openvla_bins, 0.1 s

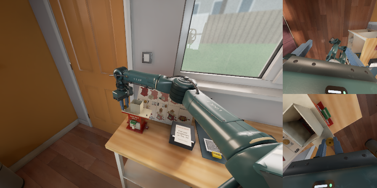R -102 78 580, 1 88 48, -66 36 -66, 24. L -523 82 1, 0 88 48, 63 -37 68, 110. Base. Head -21 29. Camera 499, 0 -88 -48

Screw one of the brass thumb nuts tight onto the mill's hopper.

128 129 128 128 128 128 33 128 128 128 128 128 128 255 128 128 128 128 128
